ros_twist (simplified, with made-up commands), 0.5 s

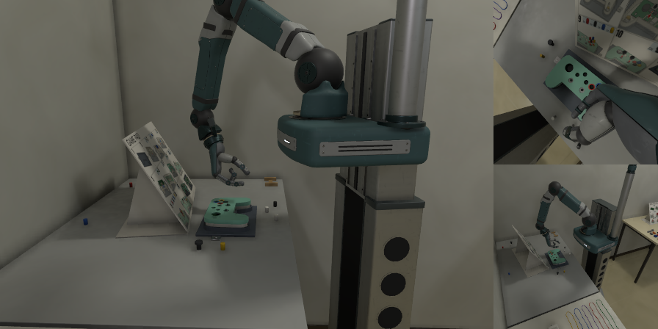R 230 -182 898, -85 35 -39, 47 19 -86, 11, tips 15 29 124, 15 65 125, 6 44 75. Base. Camera 312 833 1178, -9 -97 -23, -100 9 -1

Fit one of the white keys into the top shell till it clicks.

twist: {linear: {x: -0.030, y: -0.014, z: -0.014}, angular: {x: 0.45, y: -0.43, z: 0.91}}
gripper: {position: 0.011}
thumb: {thumb_x: 0.000, thumb_y: 0.000, thumb_z: 0.000}
index: {index_x: 0.000, index_y: 0.000, index_z: 0.000}
middle: {middle_x: 0.000, middle_y: 0.000, middle_z: 0.000}
cmd_vel: {linear: {x: 0.000, y: 0.000}, angular: {z: 0.000}}
